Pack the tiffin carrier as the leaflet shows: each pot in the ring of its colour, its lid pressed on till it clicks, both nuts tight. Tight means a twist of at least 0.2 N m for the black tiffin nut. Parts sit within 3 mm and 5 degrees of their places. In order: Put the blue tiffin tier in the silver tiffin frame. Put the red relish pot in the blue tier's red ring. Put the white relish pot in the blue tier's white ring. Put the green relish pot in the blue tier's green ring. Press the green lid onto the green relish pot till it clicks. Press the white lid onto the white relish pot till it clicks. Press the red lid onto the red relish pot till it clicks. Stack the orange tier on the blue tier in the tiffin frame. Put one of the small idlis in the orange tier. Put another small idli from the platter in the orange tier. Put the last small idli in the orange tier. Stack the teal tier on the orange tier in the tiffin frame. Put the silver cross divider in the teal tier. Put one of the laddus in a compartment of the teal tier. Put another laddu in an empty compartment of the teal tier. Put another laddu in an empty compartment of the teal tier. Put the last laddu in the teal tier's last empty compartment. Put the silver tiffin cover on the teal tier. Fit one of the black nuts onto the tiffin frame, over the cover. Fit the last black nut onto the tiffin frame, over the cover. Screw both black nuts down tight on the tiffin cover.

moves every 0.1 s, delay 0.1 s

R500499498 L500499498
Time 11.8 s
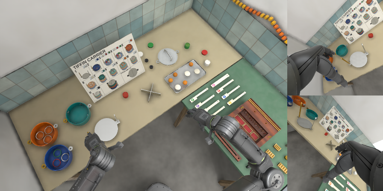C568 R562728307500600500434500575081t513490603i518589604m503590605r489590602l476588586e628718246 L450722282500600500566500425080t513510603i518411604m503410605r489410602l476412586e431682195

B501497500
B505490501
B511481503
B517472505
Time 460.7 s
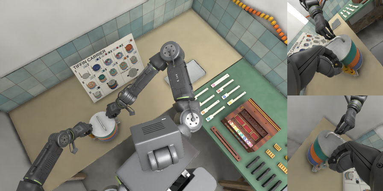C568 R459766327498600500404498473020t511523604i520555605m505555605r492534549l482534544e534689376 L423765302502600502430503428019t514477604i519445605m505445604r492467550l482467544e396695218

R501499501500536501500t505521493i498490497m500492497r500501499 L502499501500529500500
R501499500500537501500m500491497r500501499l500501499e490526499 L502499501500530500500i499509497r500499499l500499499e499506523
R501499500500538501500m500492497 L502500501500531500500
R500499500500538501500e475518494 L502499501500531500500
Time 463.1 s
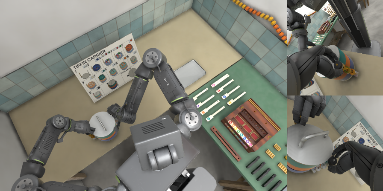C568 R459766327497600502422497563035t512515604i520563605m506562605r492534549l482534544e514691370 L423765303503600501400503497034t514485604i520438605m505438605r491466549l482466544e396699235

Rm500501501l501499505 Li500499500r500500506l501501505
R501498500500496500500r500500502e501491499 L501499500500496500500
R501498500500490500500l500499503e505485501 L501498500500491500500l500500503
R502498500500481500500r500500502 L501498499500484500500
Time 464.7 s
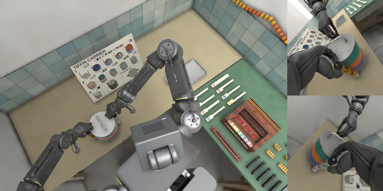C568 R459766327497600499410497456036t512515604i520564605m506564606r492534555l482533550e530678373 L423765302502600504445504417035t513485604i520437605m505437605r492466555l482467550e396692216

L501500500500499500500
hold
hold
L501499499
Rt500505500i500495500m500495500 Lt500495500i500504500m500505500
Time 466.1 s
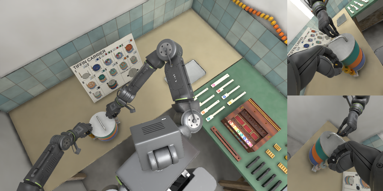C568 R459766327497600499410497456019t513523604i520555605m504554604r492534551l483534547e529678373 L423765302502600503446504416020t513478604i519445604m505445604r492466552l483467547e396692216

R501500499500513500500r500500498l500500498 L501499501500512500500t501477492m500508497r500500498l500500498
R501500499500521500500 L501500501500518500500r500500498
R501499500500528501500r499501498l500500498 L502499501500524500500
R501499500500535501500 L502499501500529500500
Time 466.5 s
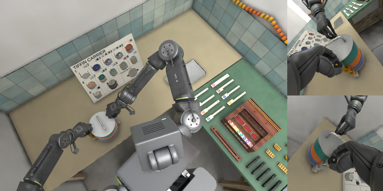C568 R459766327498600499405498470019t510523604i520555605m504555604r492534549l482534545e533687376 L423765302502600503435503424020t515478604i519445605m504446604r492466549l482467545e396694218

R500499501500537501500 L502499500500532500500t499477492i499509497r500499498l500499499e498509521
R500499501500536501500 L502499500500532500500
R500499500500532501500t506522492m500491496r500501499l500501500 L502499500500528500500
R500499500500526501500 L502499500500523500500
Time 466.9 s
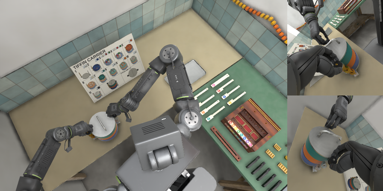C568 R459766327498600500400498509019t510523604i520555605m504554604r491534548l482534543e532697376 L423765302502600502413503450019t515477604i520444605m504446604r492465548l482466543e395697224

R500499500501519501500 L502500500500517500500t497479492i499510497r500499499l500499499
R501499500501511501500
Rt507523492i498490497r500501499l500501499
hold
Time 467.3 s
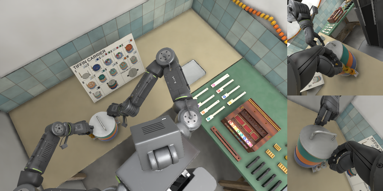C568 R459766327497600501404497529019t510523604i520555605m505554604r491535547l482535543e529700376 L423765302503600501406503466018t516476604i520444605m504446604r492464547l482465543e395698227

L503499500t495479492
hold
R500499501500501500500t508523492m500491497 L503499500500501500500
R501499501500505500500 L502499500500505500500
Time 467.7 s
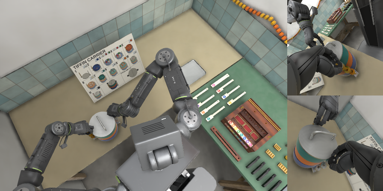C568 R459766327497600501405497530019t510523604i520555605m505554604r492536547l481535542e529700375 L423765302503600501406503467019t515477604i520444605m504446604r492464547l482465542e395698227

R501499501500510500500e489500496 L502499500500511500500
R501500500500517500500e481497495 L502499500500518500500
R500500500500522500500e470488492 L502499500500523500500
R500499500500523500500 L502499500500523500500t495479492r499499500
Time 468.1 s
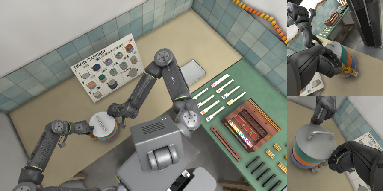C568 R459766327497600501409497542019t511523604i520555605m505554605r492536547l481535542e524699374 L423765302503600501402503479019t514477604i520444605m504446604r492464547l482465542e395699231

R500499500501520500500e471482490 L503499500500521500500
R501499500501514500500t509523492e477482491 L503500500500515500500
hold
L502499499
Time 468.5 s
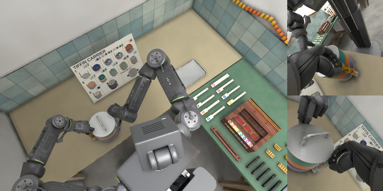C568 R459766327497600502420497559019t511523604i520555605m505554605r492536547l481535542e516694371 L423765303503600501400503500019t514477604i520444605m504447604r491464547l482465542e396699236

hold
R501500500500501500500
hold
hold
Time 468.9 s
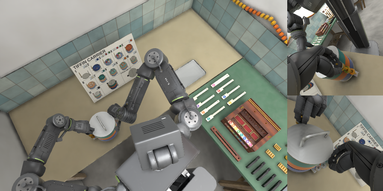C568 R459766327497600502421496561019t511523604i520555605m505554605r492536547l481535542e516693371 L423765303503600500400503501019t513477604i520444605m504447604r491464547l482465542e396699236

Rt505515496i498494498m500495498 Lt497487496i499506498m501504498
R500499500t501503500i500499500m500499500e498495499 Lt499498500i500501500m500501500
Rt500499500i500501500m500501500e497493498 Lt500501500i500499500m500499500
Rt501499500i500502500m500502500 Lt500501500i500499500m500498500e500498502
R501500500t501499500i500502500m500502500 Lt499501500i500498500m500498500
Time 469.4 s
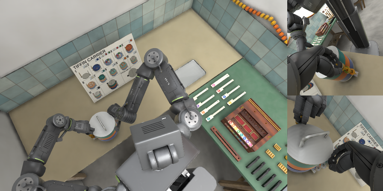C568 R459766327497600502421496561023t510520604i520556605m505555605r492536547l481535542e515692371 L423765302503600500400503502022t514479604i520443605m504445604r491464547l482465542e396699236

Rt501498500i500503500m500503500 Lt499502500i500497500m500497500
Rt501494500i500506500m500507500r500499502l500499502 Lt499506499i500494500m500494500r500501502l500500501
Rt502494500r500499503 Lt499506500m501494501r500502503l500501504
Rt501497500i500504500r500498506l501498505 Lt499503500m501495501r500502506l500501503
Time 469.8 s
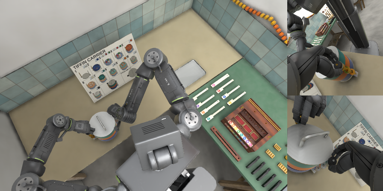C568 R459766327497600502421497561032t511516605i520561605m505561605r492535548l481535543e515692371 L423765302503600500400503502031t513483604i520438605m504440604r491464548l482465543e396698236

Rr500500504l500499502 Lr500500504l501501505
R501499499500498500500r500500502l501499504e500495500 L501499500500498500500r500500502
R501498499500493500500r500500502l501499503e502488500 L501499500500494500500r500500502l501501503
R501498499500486500500 L501499499500488500500
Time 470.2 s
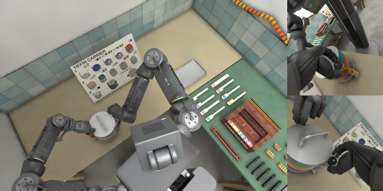C568 R459766327497600502420497560036t512515604i520563605m505563605r492535552l482533548e515690371 L423765303503600500400503501035t513485604i520437605m505437605r491466553l482467548e396698236

R502498500500477500500r500500502 L502499499500481500500r500500502l500500501
R502499500500469500500r500500502l500500501 L501499499500474500500
R502499500500461500500 L501499499500467500500
R502499500500455500500 L501499499500462500500
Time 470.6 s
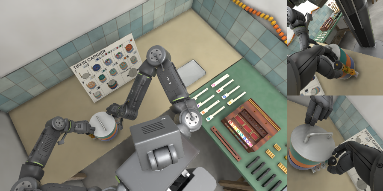C568 R458765327497600502407497537036t512515604i520563605m505563605r492534555l482532550e522687373 L423765302503600501402503479035t513485604i520436605m505437605r491466555l482467550e395698229

R502499500500452500500e530487506 L501499499500459500500e501492470
R501499500500453500500e525488505 L501499499501460500500r500501501
R501499500499457500500e514488501 L501499499501464500500
R500498501499464501500e505484498 L502499500501470499500
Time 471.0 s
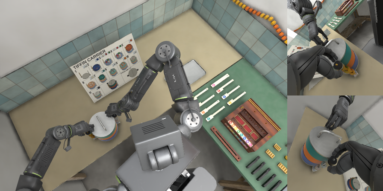C568 R459766327498600501401498486036t512515604i520563605m505563605r492534555l482532550e530683374 L423765302502600502421502438035t513485604i520436605m505437605r491466556l482467550e396695220

R500499501499472501500e496483495 L502499500501477499500
R499499501499481501500 L502500500501484500500
L501500499500491500500
hold
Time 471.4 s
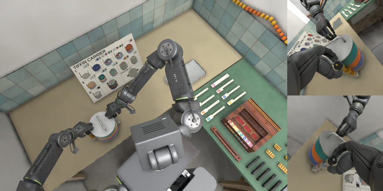C568 R459766327497600499410497456036t512515604i520563605m505563605r492534555l482532550e529677373 L423765303502600503439503420035t513485604i520436605m505437605r491467556l482467550e396692217

R501500499
hold
hold
Rt500502500i500499500m500499500 Lt500499500m500501500
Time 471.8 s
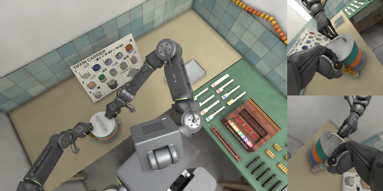C568 R459766327497600499411497455036t512515604i520563605m505563605r492534555l482532550e529677373 L423765302502600503441503419035t513485604i520436605m505437605r491467556l482467550e396692217

Rt500508500i500493500m500493500 Lt500493500i500506500m500507500
Rt500512500i500488500m500489500 Lt500488500i500511500m500511500
Rt501506499i499498500m500498500 Lt500492500i500508500m500505500
Rt501513496i499495498m500495498r500500498l500501498 Lt500496499i500499500m500500499r500500499
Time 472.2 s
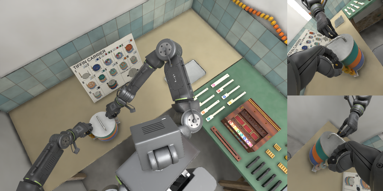C568 R459766327498600499411497455022t512521605i520557606m505556605r492534555l482532550e529677373 L423765302502600503441503419022t512479605i520444605m505444605r491467556l482467550e396692217

Rt502522492i498491497m500492496l501500498 Lt501488496i499501499m500503497r500500498l500500498
Rt503523492i499489497m500490496r500500498l501500498 Lt502479492i499506497m500508496r500500497
Rt503523492i499488497r500500498l501500498 Lt502477492i499508498m500508497l501500498
Rm500491497r500500498l500500498 Lt502476492i499509498m500510497r500500498l501499498
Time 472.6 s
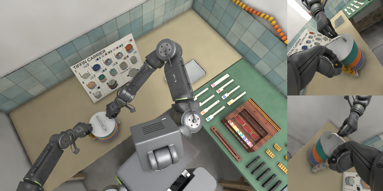C568 R459766327498600499411497455019t512523604i520555605m505555604r492534553l483533547e529677373 L423765302502600503441503419020t513477604i519444604m505444604r491467553l482467548e396692217

R501499499500503501500i498489497r500500498l500500498 L502499501501504500500t502477492r500500498
R502499499500508501500t503524491r500500498l500500498 L502499501500508500500r500500498l500500498
R502499499500515500500 L502499501500515500500r500500498l500500498
R502500499500521500500r500500498l500501498 L502499500500521500500r500500498
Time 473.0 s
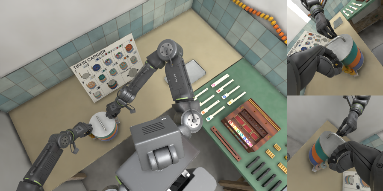C568 R459766327497600499408497461019t511524604i520555605m505555605r492534550l482533545e531682375 L423765302502600502435503424020t514478604i519445605m505445604r492467551l482466545e396693218

R501500499500527500500 L502499500500528500500
R501499500500531501500m499490496r500501498 L503499500500532500500t500477491i499509497r500499498l500499498
R501499500500532501500t508523492l500501499 L503499500500532500500e498506524
R501499500500530501500 L503499499500530500500
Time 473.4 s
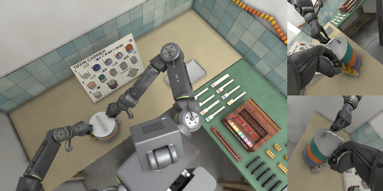C568 R459766327497600500400497492018t508524604i521555605m504554605r492535548l482534544e534693377 L423765302502600502415503448019t516477604i519444605m505446604r492466549l482465543e395697223

R501499499501525501500 L503499499500525500500
R501499499501520501500t511523491r499501499 L503499499500520500500t495478492i499510497r500499499
R501499499501513500500 L503499499500513500500
R501499499500507500500 L503499499500508500500
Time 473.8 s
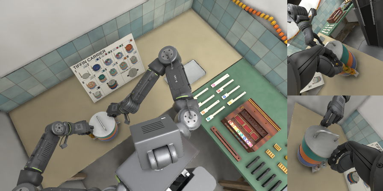C568 R459766327497600501401497516017t507525603i521555605m504554604r491536547l482535543e532698376 L423765303503600501405503469018t518477604i519444605m505447604r492465548l482465543e395698228

Rt513523491i497488496 Lt493478492r500499499
hold
Rt514522492 Lt492478492
hold
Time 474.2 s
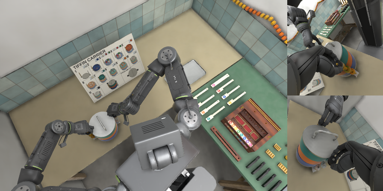C568 R459766327497600501402497519017t508525604i521555605m504553604r491536547l482535543e532698376 L423765303503600501404503472019t518477604i519444605m505447604r492464547l482465543e395698229

R501499498500502500500 L503499498500503500500t491477491
R501499498500507500500e492500498 L502499498500508500500
R501499498500513500500t514522492m500493497 L502499498500514500500
R501499498500520500500 L503499498499521500500t490477491i500510497
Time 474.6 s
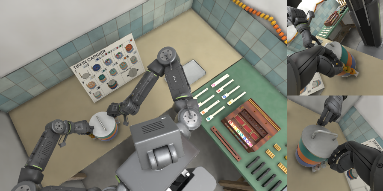C568 R459766327497600501403497525017t509525604i521555605m504553604r491536547l482535543e530698376 L423765303503600501402503478019t516477604i519444605m504446604r492464547l482465543e395698230

R500499498500523500500e474501493 L502499499499524500500e503502524
R500499498501522500500e472494492 L502499499499523500500
R500499498501518500500t515523491e474489493 L502499499500518500500
L502499497500512500500t505481494i498513496m500509496
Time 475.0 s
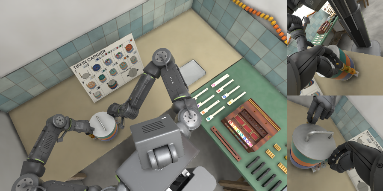C568 R459766328497600502412497547016t511525604i520556605m504551603r491536547l482535543e523698374 L423765303503600500400503502005t502466600i521446604m505451603r492464547l482465543e396699236

Ri497486495m500497499 L501499496500506500500t513486496i498511497m500507498
Rt511520492i497484495 Lt511493499
Ri498482494 Lt509496500i499506499
Lt508498501i499505499m499505499
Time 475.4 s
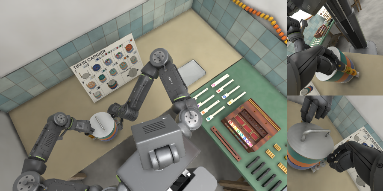C568 R459765328497600502414496551012t514529603i519558605m504548602r491536547l482535543e521697373 L424765303503600500400503507000t506459599i520451604m506452603r492464547l482465543e396699237

R499501497500500500500t508516494i499483494m501498499 L499501498t507501502i499503500m499504500
Rt506513495i498485495 Lt507502502i499502500m499503499
Rt502506499i499494499m500499500 Lt506506503i500498501m500499500r500500501l500500501
Rt499500500i500501500m499502501 Lt505517504i501490501m500491501r500502503l501501503
Rt500499500i500501500m499503501 Lt503526504i501486501m500484501r500501505l501502506
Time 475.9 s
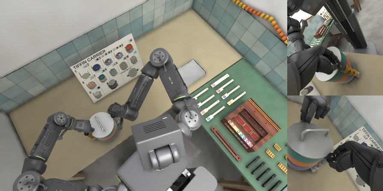C568 R459765328497600502414496551013t514528603i519559606m504547602r491536547l482535543e521697373 L424764303503600500400503507000t507461600i520448605m505449605r492465548l482466544e396699238

Rt501498500i500501500m500504501 Lt503528504i500485500m500485500r500501507l500501503
Rt501497500i500501500m500503500 Lt505529504
R500500498t501494500i500504500m500505500 Lt509524502m500496500r500501502l500500501
Rt501489500i500509500m500513501r500499504l500498502 Lt505509500r500500501l501501502
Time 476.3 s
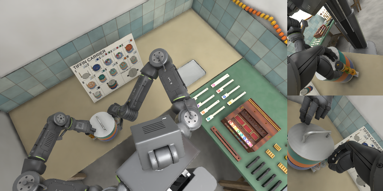C568 R459766327497600502414496551023t513521604i519562606m504553603r491536547l482535543e521697373 L423765303503600500400503507045t513492604i520434605m505434605r492466555l482467548e396699237

Rt500488501i500506500m501516502r500499503l500499504 Lt500498500
Rt499491501i501502500r501498503l500499503 Lt498494500
Rt499497501m501504501r500499504 Lt499494500l500500501
Rt499501500l500500501
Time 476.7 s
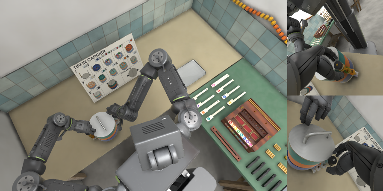C568 R459766327497600502414496551045t513511605i520567606m505568605r492534552l482533546e521697373 L423765302503600500400503507043t513490604i520433605m505434605r492466555l482468549e396699237

Rr500501503l500500501
R501496500m500499500r500500502l500500501e499493499 L501497499
R501491499l501500501e498486499 L501493499
R501487499l501500501e497480498 L501489499
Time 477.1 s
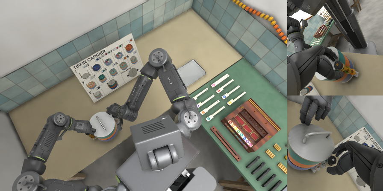C568 R459765327497600502414496551042t513512605i520567606m505567605r492534555l482533548e521695373 L423764302503600500400503507042t513488604i520433605m505434605r492466555l482468550e396699237

R501486499l500500501e498480498 L501487499
R501489500l500500501e499486498 L501490500
Rl500500502e499492498 L501494500
hold
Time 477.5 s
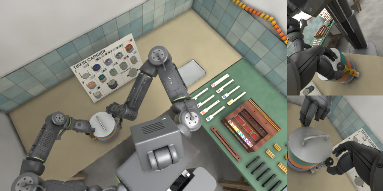C568 R459761327497600502414496551042t513512605i520567606m505567605r491534555l482533549e520690373 L423761302503600500400503507042t513488604i520433605m505434605r492466555l482468550e396697237

hold
hold
R501499499500495500500t500501500i500499500 L501499499500495500500
R501498499500489500500t500507499i499496499m500496499l500500499 L502498499500490500500t500493500i500503500m500503499
R501498499499481499500t500502500i500497500m500498500l501500500 L502498499500483501500t500498500i500502500m500502500
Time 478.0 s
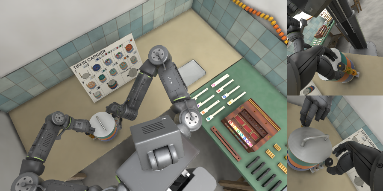C568 R459761327497600502413497549041t513513604i520566606m505566605r491534555l482533550e521689373 L423761302503600500400503504042t513488604i520434605m505434605r492466555l482468550e396697236

R501499499499474499500t500506499i500496499m500497499e522490506 L502498499500476501500t500494500i500503500m500503500e499495481
R501499500499466499500t500499500i500499500m500500501 L501499499500469501500t501487497i500507499m500508498r500500498l500499498
R501499500500460499500 L501499499500463501500t500498500i500501500m500501500r499500500l500499500
R501499500500456499500e519475500 L501499499500460501500t499505501m500498501r500500501l500500501
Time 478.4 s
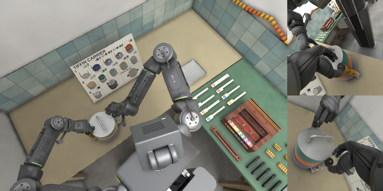C568 R459761327499600500402498520034t513517604i520563605m505564605r492534555l482533550e528685375 L423761302502600500403502477025t514477603i520439605m505440604r492466554l482467549e395695228

R501499500500456499500e510472496 L501499499500460501500r500500501e501491472
R500499500499459499500e502473494 L501499499500463500500
R500499500499465499500e496476493 L501499499500468500500
R499499500499473500500e492480493 L502500500500475500500
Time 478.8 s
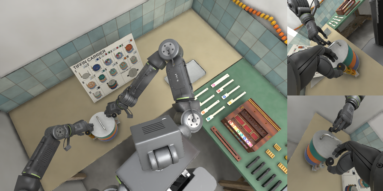C568 R459761327501600500404501472036t513515604i520563605m505564606r492534555l482533550e531677373 L423761302500600500422500437035t512484605i520437605m505437606r492466555l482467550e396692220

R499500500500480501500e492484494 L502500500500482500500
R500500500500488501500 L502500500500489500500
hold
hold
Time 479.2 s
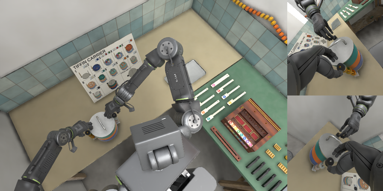C568 R459761327500600500412500452036t513515604i520563605m505564606r491534555l482533550e529673372 L424761302501600500436500423035t512485605i520437605m505437606r492466555l482467550e396690218

hold
hold
hold
Rt500505500i500495500m500493499 Lt500493500i500505501m500506500
Rt500510500i500489500m500488499 Li500510501m500511500
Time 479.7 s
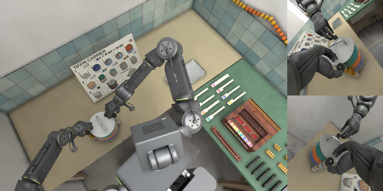C568 R459761327500600500413500451034t513516604i520562605m505562606r492534555l482533550e529673372 L424761302501600500437500422033t512483605i520438605m505438606r492466555l482467550e396690218

Rt500504500i500498500m500498499 Lt500493500i500508500m500506500
Rt501514497i499494499m500494498r500500498l500500498 Lt500494499i500506499m500506499
Rt500501500i500496500m500496500r500501500l500499500 Lt500499499m500501499
Rt500501501i500496500m500497501r500500501l500500501 Lt501494499i500505499m500504499r500500499l500500499
